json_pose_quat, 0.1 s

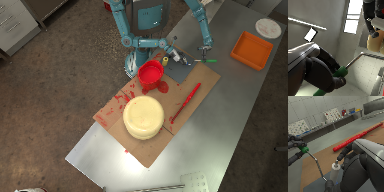R 505 169 93, 22 84 -50, 97 -24 2, 36, tips 15 11 112, 15 82 114, 6 43 74. L 582 281 135, 87 -41 -26, -1 52 -85, 16, tips 15 -29 124, 20 -60 125, 5 -60 125. Base. Camera 1071 -425 1160, -33 15 -93, 34 94 4
{"right": {"position": [0.505, 0.169, 0.093], "rotation": [0.299, -0.679, -0.537, -0.400], "gripper": 0.036, "thumb": [0.015, 0.011, 0.112], "index": [0.015, 0.082, 0.114], "middle": [0.006, 0.043, 0.074]}, "left": {"position": [0.582, 0.281, 0.135], "rotation": [0.440, -0.253, 0.754, -0.418], "gripper": 0.016, "thumb": [0.015, -0.029, 0.124], "index": [0.020, -0.060, 0.125], "middle": [0.005, -0.060, 0.125]}, "base": [0.000, 0.000, 0.000]}

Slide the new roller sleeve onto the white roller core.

{"right": {"position": [0.501, 0.149, 0.107], "rotation": [0.296, -0.682, -0.539, -0.396]}, "left": {"position": [0.582, 0.280, 0.135], "gripper": 0.001, "thumb": [0.016, -0.051, 0.116], "index": [0.020, -0.047, 0.120], "middle": [0.005, -0.053, 0.122]}}
